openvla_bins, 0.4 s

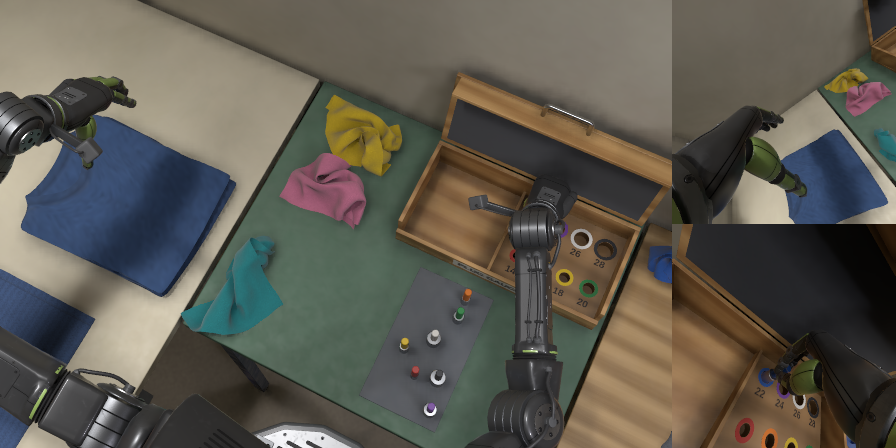R 371 -27 1535, 14 30 94, 44 -87 22, 0, tips 13 42 123, 22 48 123, 4 61 126, -10 43 55, -22 42 50. L -352 -144 1292, 5 35 94, -45 85 -29, 96, tips 15 12 123, 21 -106 124, 4 -106 125, -13 -107 122, -28 -104 102. Base. Camera 2371, -4 -35 -94

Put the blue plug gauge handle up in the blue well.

128 130 132 128 128 128 0 128 128 129 128 128 128 128 128 128 128 128 128 128 128 128 128 128 128 128 128 128 255 128 128 128 128 128 128 128 128 128 128 128 128 128 128 128 128 128 128
